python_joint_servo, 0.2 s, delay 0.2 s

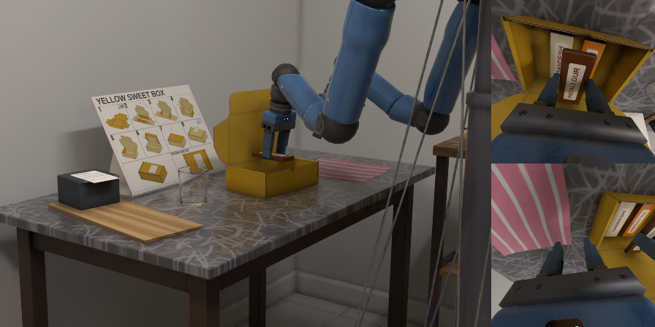R joints -1 11 109 11 -104 -12, 539 -168 885, 26 18 -95, -31 94 10, 40. L joints -23 19 93 -5 -103 24, 543 36 854, 18 1 -98, -4 100 0, 49. Torso joints 654. Base. Camera -893 1571 1271, 70 -69 -21, -70 -71 1
right.servo_j([-0.017, 0.199, 1.897, 0.184, -1.822, -0.218])
right.gripper.move(0.040)
left.servo_j([-0.406, 0.332, 1.630, -0.082, -1.803, 0.416])
left.gripper.move(0.049)
torso.move(0.654)
base.move(0.000, 0.000, 0.000)

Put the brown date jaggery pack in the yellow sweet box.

left.servo_j([-0.404, 0.313, 1.561, -0.078, -1.714, 0.414])
left.gripper.move(0.044)
